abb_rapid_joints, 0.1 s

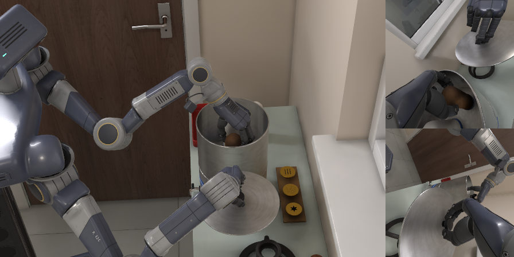R joints 60 64 -48 85 91 -93 -87, 528 -303 302, 50 2 -87, -4 100 0, 24, tips 15 27 124, 24 64 125, 5 66 124, -10 43 56, -22 41 51. L joints -48 74 46 61 -26 -89 -40, 591 -103 295, 0 1 -100, -66 75 1, 42, tips 15 -17 124, 24 -75 126, 6 -74 126, -10 -40 66, -21 -39 60. Torso joints 553. Base. Camera 161 -1295 1569, 18 70 -69, 95 -30 -5
T_ROB_R: MoveAbsJ [60.3,64.4,-47.7,85.0,90.6,-93.1,-87.0], vmax, fine, tool0;
T_ROB_R: g_MoveTo 23.5;
T_ROB_R: Set_thumb [14.7,26.6,124.1];
T_ROB_R: Set_index [24.0,64.2,125.1];
T_ROB_R: Set_middle [5.3,66.1,124.5];
T_ROB_R: Set_ring [-10.0,42.9,55.9];
T_ROB_R: Set_little [-21.8,41.4,50.8];
T_ROB_L: MoveAbsJ [-47.8,74.0,46.0,61.4,-25.6,-89.2,-39.7], vmax, fine, tool0;
T_ROB_L: g_MoveTo 42.5;
T_ROB_L: Set_thumb [14.7,-17.5,124.5];
T_ROB_L: Set_index [24.4,-75.4,125.5];
T_ROB_L: Set_middle [6.0,-74.5,125.5];
T_ROB_L: Set_ring [-9.6,-40.0,65.7];
T_ROB_L: Set_little [-20.9,-39.0,59.7];
Set_torso [552.7];
Set_base [0.0,0.0,0.0];

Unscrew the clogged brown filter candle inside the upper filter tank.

T_ROB_R: MoveAbsJ [60.5,64.3,-47.7,85.2,90.6,-93.1,-86.9], vmax, fine, tool0;
T_ROB_R: g_MoveTo 9.0;
T_ROB_R: Set_thumb [14.7,41.4,120.2];
T_ROB_R: Set_index [22.7,59.7,124.0];
T_ROB_R: Set_middle [5.2,56.9,121.1];
T_ROB_R: Set_ring [-10.1,42.5,56.0];
T_ROB_R: Set_little [-21.3,41.2,50.9];
T_ROB_L: MoveAbsJ [-52.3,71.8,44.2,65.0,-35.3,-84.9,-21.2], vmax, fine, tool0;
T_ROB_L: g_MoveTo 27.3;
T_ROB_L: Set_thumb [15.5,-26.5,123.0];
T_ROB_L: Set_index [23.6,-72.8,125.3];
T_ROB_L: Set_middle [6.0,-72.6,125.4];
T_ROB_L: Set_ring [-9.7,-40.0,65.4];
T_ROB_L: Set_little [-21.0,-39.0,59.5];
Set_torso [553.6];
